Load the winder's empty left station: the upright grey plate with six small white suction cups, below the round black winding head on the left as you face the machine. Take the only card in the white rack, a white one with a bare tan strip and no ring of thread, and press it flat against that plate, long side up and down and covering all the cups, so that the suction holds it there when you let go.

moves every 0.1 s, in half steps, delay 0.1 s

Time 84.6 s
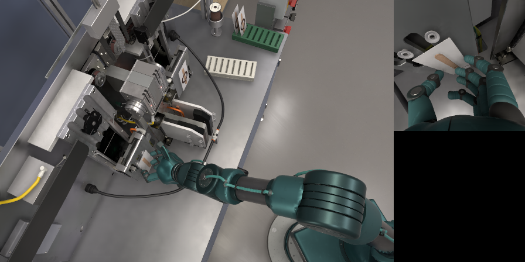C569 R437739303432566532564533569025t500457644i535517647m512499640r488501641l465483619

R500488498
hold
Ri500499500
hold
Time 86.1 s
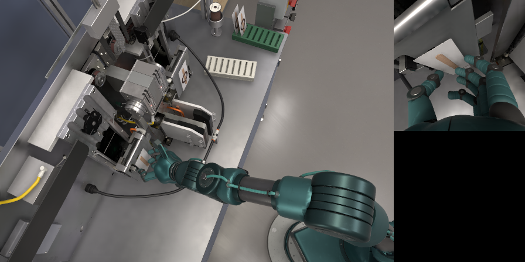C569 R437732303432566532564533569025t500457644i535517648m512499640r488501641l465483619

R500492500
hold
R500498500i500499500
hold
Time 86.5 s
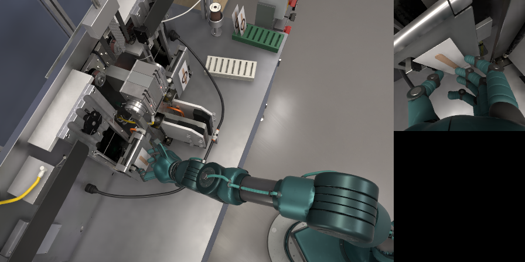C569 R437731303432566532564533569025t500457644i535518647m512499640r488501641l465483619

hold
R500498500i500498500
R498498498
R498498498
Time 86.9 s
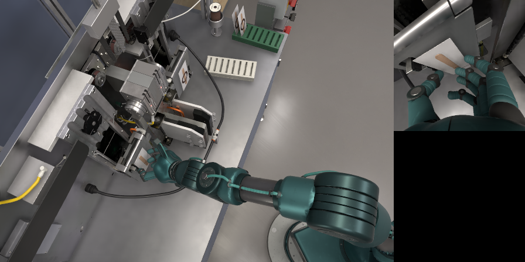C569 R437731303432566532564533569025t500457644i535517647m512499640r488501641l465483619

hold
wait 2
R505498497t500512500i500511499m500532507r500524505l500541525
R515498493t500510500i500521498m500531507r500531505l500542525
R525496491t500504500i500521499m500534505r500527505l500542521
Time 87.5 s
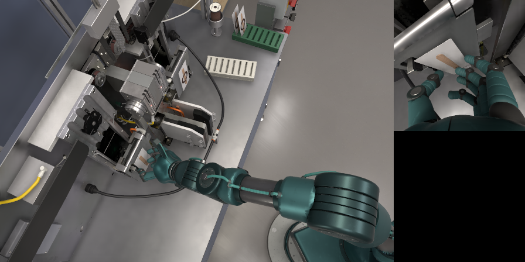C569 R438730302432566532564533569033t500460645i535521647m512512644r488511644l465498634

R532494488t500495500i500517500m500523501r500523502l500531508
R542484484t500489500i500512500m500518500r500519500l500524503
R549476478t500487500i500511500m500514500r500517499l500520501
R555466477t500486500i500511500m500513500r500515499l500516500
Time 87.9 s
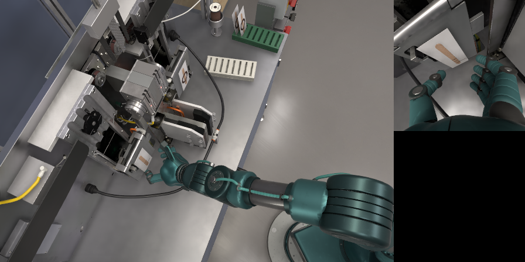C569 R445728299432566532564533569064t500458645i535542647m512541647r488540647l465539647

R556462475500500500500t500487500i500510500m500511500r500512500l500513500
R558460474
R554462475
R534474485
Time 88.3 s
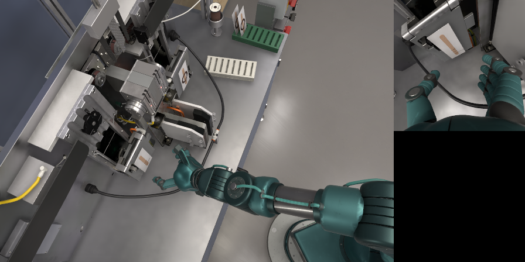C569 R457720294431565532564533569089t500446645i535553647m512553647r488553647l465553647

R511492496
hold
hold
hold
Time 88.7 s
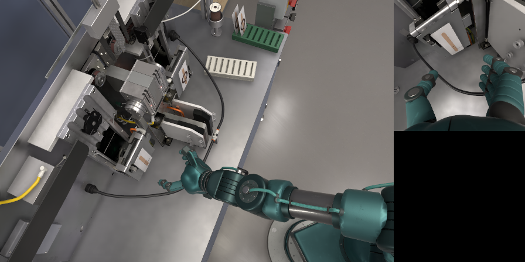C569 R460718293432565532564533569091t500444645i535554647m512554647r488554647l465554647

hold
hold
hold
hold
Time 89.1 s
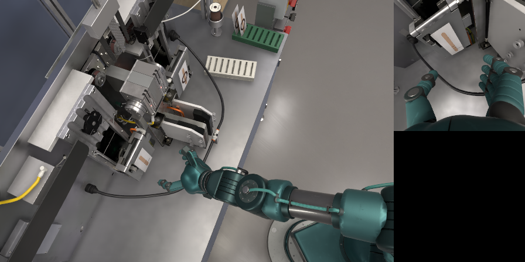C569 R460718293432566532564533569091t500444645i535554647m512554647r488554647l465554647

hold
